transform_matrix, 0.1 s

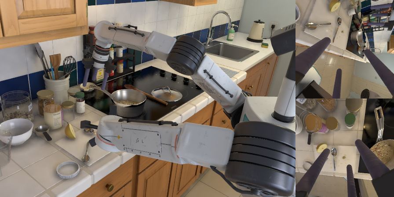R 676 -466 1112, 22 -8 -97, 5 -99 10, 79. L 590 -129 1083, 0 -86 -52, 0 -52 86, 102. Camera 598 690 1618, -13 -89 -44, -99 11 8
right matrix: 0.974 0.054 0.220 0.676 0.074 -0.994 -0.084 -0.466 0.214 0.098 -0.972 1.112; gripper: 0.079
left matrix: 1.000 0.000 0.001 0.590 0.001 -0.515 -0.857 -0.129 0.001 0.857 -0.515 1.083; gripper: 0.102

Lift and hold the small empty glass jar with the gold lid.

right matrix: 0.963 0.058 0.263 0.718 0.086 -0.992 -0.096 -0.457 0.255 0.115 -0.960 1.087
left matrix: 1.000 0.000 0.001 0.590 0.000 -0.515 -0.857 -0.130 0.001 0.857 -0.515 1.082
